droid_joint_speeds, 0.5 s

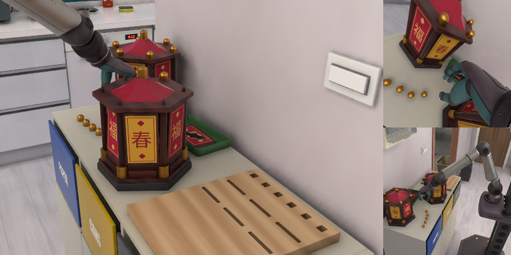R joints -16 28 12 98 -40 23 48, 576 221 1016, 0 0 -100, 99 16 0, 32, tips 15 23 125, 24 70 125, 7 71 125, -10 40 66, -22 39 59. Torso joints 699. Base. Camera 155 -830 1450, 48 77 -42, 85 -52 2

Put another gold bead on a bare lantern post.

[-0.31, 0.13, -0.34, 0.10, -0.22, -0.25, 0.37, 0.66, 0.000, 0.000, 0.000, 0.000, 0.000, 0.000, 0.000, 0.000, 0.000, 0.000, 0.000, 0.000, 0.000, 0.000, 0.000, 0.000, 0.000, 0.000, 0.000]
